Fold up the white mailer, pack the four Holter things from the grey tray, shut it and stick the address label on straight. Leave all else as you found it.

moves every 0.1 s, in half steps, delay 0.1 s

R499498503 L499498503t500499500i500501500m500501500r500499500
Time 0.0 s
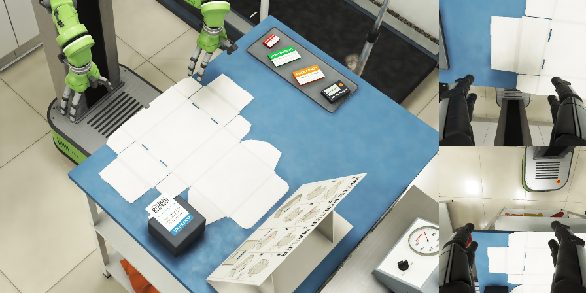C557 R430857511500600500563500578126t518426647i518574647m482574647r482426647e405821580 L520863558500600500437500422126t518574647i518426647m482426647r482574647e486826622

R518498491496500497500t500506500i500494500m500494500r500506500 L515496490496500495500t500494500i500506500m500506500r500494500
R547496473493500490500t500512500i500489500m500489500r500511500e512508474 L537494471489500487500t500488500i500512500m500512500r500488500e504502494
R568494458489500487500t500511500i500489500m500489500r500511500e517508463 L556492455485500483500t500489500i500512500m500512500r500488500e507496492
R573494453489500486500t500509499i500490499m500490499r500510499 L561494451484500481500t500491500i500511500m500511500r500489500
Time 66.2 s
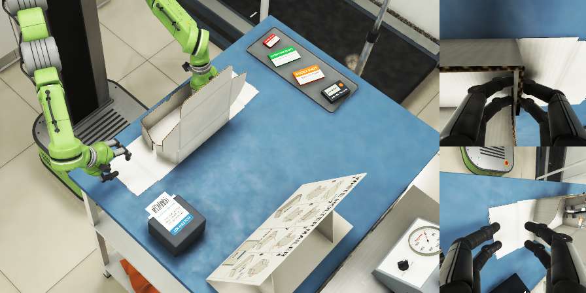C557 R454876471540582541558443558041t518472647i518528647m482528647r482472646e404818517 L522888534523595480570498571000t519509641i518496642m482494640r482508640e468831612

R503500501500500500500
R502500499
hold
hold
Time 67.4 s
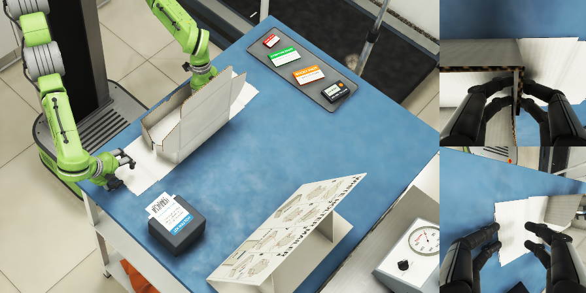C557 R457885469539582542556443560042t518470647i518528647m482528647r482471647e406818513 L522888534523595480570498571000t519509641i518496642m482494640r482508640e468831612

R515498517497500504500t500502500i500498500m500498500
R515492517493500508500t500508498i500492498m500492498r500510498
R515486517489500510500t500510498i500491498m500491498r500513498 Li500498503
R517482516489500510500
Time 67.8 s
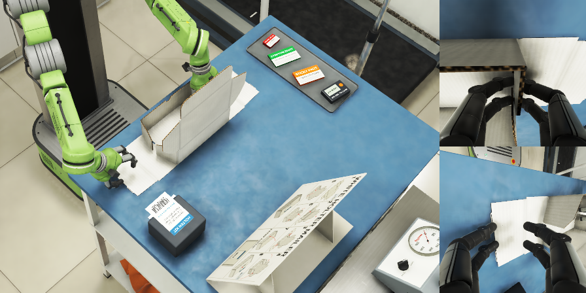C557 R458884470535586537558449563042t518466647i518524646m482524646r482466647e407819517 L522888534523595480570498571000t519510641i518497642m482494640r482508640e468831612

R518484518488500512500 Li500499503
R519486520488500512500 Li500501503
R519488522486500513500 Li500503502
R519488522488500512500 Li500505502
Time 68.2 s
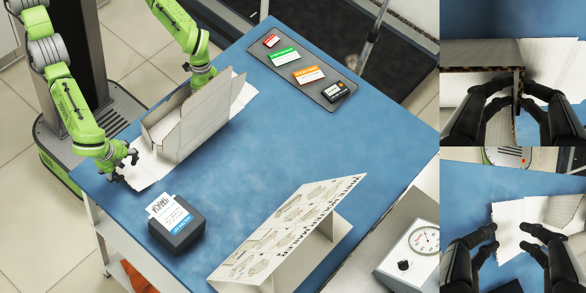C557 R459880472526593527563463568036t518467647i518519645m482519645r482467647e408821522 L522888534523595480570498571000t519509641i518496641m482494640r482508640e468831612

R522490523488500512500
R523490524488500512500
R523492524486500513500
R522494523486500513500
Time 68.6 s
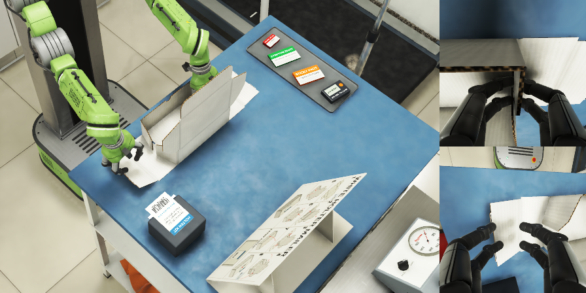C557 R461877474515597516566477572039t518464647i518519645m482519645r482477646e410821528 L522888534523595480570498571000t519510641i518497642m482494640r482508640e468831612

R522494523486500513500
R521496521488500512500
R517500516
hold
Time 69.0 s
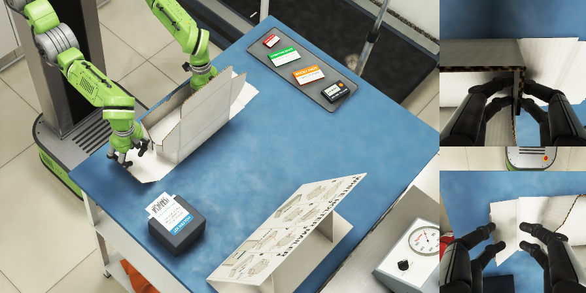C557 R464874477505600506567493574039t519464647i518519645m482519645r482479645e412821532 L522888534523595480570498571000t519510641i518497642m482494640r482508640e468831612

hold
hold
hold
R482496482512502488500t500510498i500502500m500502500r500498500
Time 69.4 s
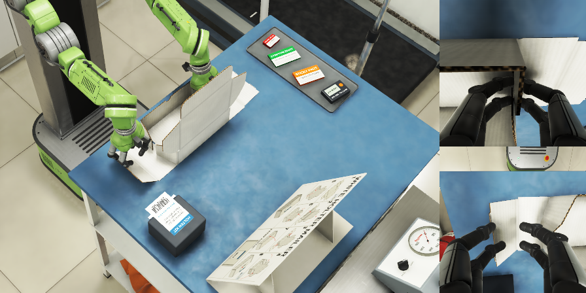C557 R464874477505600505567493574039t519464647i518519645m482519645r482479645e412821532 L522888534523595480570498571000t519510641i518497642m482494640r482508640e468831612

R462490458524502477500t500501500i500513502m500513502r500488502
R456514450531500472500t500487500i500524502m500524502r500477501
R469548464531500472500t500481501i500526501m500526501r500476501
R496560497523500478500m500518500r500483500
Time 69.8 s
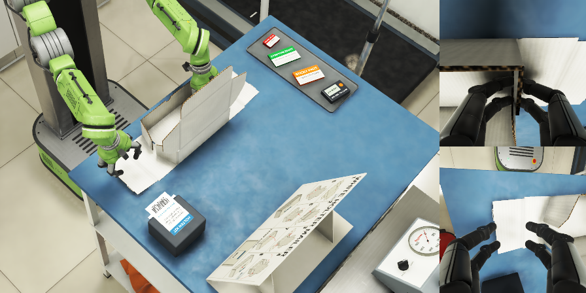C557 R458876471519596521565471571057t518461647i518535647m482535647r482465647e409820526 L522888534523595480570499571000t519509641i518497642m482494640r482508640e468831612

R527548527512502488500t500494500
R551528555501500497500
R564512567496500502500
R565500569495500504500
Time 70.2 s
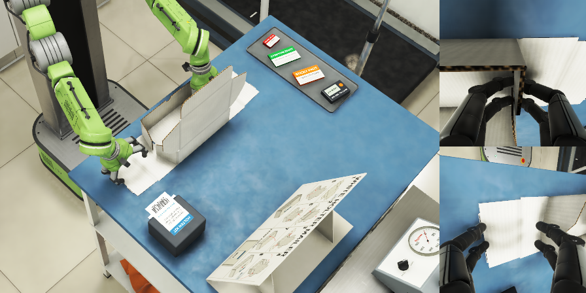C557 R463884476525593528563463568089t519443646i518548646m482548647r482443646e409821524 L522888534523595480570498571000t519510641i518497642m482494640r482508640e468831612

R563496565494500505500t500515501i500495500m500495500
R554486556485500514500t500526503i500487500m500488500r500526503 Li500493504
R539474543476500523500t500512500i500486499m500487499r500540507 Li500490505
R534466539476498523500t500504500i500494500m500495500r500541510 Li500488506
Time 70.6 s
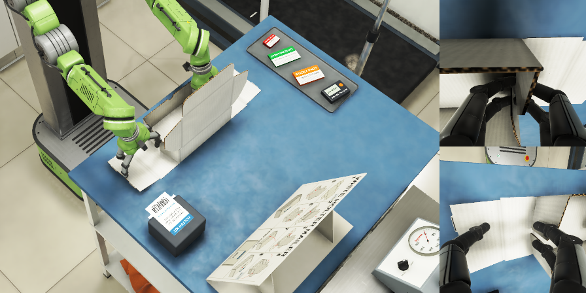C557 R471881485516597516567477571068t519456647i518540646m482541647r482414637e411823532 L523889535523595481570497571000t519512642i518499641m482494640r482508640e468831612

R535464541486498516500 Li500488506
R536462538501498502500 Li500489505
R534464537516496488500e504492498 Li500491505
R533468535525496479500t500494500i500514500m500511500r500536506e499496494
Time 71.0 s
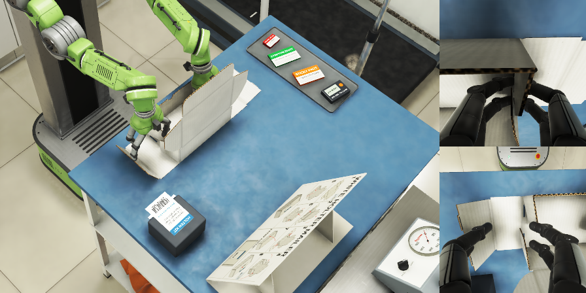C557 R477872492507600506569491572062t519458647i518536646m482538647r482424641e415821537 L523889535524595480570497571000t519510641i518496641m482494640r482508640e468831612

R533474535527498478500i500512500m500510500r500535504
R534478534523498482500r500518501
R534478533517498485500r500500501
R511476513523498480500r500493501
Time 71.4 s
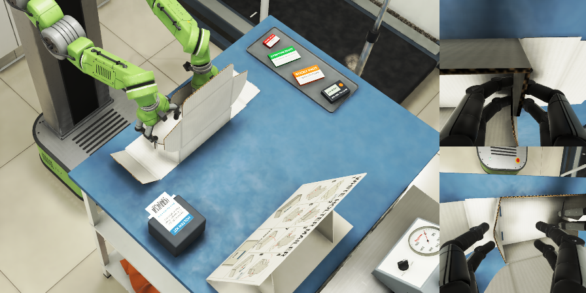C557 R485866500519596520565473571079t519453647i518547646m482547647r482460646e415819537 L523889535523595480570498571000t519509641i518495641m482494640r482508640e468831613

R483470484531500472500r500493500
R466470461535500467500
R458474454537500466500
R447480441533500468500r500499500
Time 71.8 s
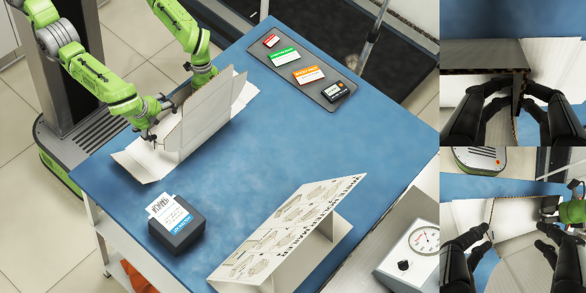C557 R482860497536585539558447562080t519452647i518548646m482548647r482453647e412818533 L523889535523595480570498571000t519509641i518495641m482494640r482508640e468831613

R435490429531500472500
R427502422528500475500
R425514419526500476500
R426530420522500481500
